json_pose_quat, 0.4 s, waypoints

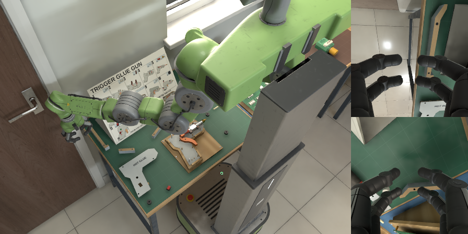R 493 -148 833, 3 -1 -100, 85 -52 3, 27, tips 19 -22 147, 18 21 147, -18 21 147, -18 -21 147. L 514 485 838, 0 -10 -100, 1 -100 10, 21, tips 18 18 130, 18 -19 131, -18 -18 130, -18 18 130. Base. Camera -338 608 2009, 46 -36 -81, -62 -79 0
{"right": {"position": [0.493, -0.148, 0.833], "rotation": [0.013, 0.872, 0.489, 0.009], "gripper": 0.027, "thumb": [0.019, -0.022, 0.147], "index": [0.018, 0.021, 0.147], "middle": [-0.018, 0.021, 0.147], "ring": [-0.018, -0.021, 0.147]}, "left": {"position": [0.514, 0.485, 0.838], "rotation": [0.048, 0.999, 0.004, -0.002], "gripper": 0.021, "thumb": [0.018, 0.018, 0.130], "index": [0.018, -0.019, 0.131], "middle": [-0.018, -0.018, 0.130], "ring": [-0.018, 0.018, 0.130]}, "base": [0.000, 0.000, 0.000]}

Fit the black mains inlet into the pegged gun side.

{"right": {"position": [0.505, -0.157, 0.823], "rotation": [0.036, 0.735, 0.677, 0.020], "index": [0.018, 0.022, 0.147], "middle": [-0.018, 0.022, 0.147], "ring": [-0.018, -0.022, 0.147]}, "left": {"thumb": [0.018, 0.019, 0.130], "middle": [-0.018, -0.018, 0.131], "ring": [-0.018, 0.018, 0.131]}}
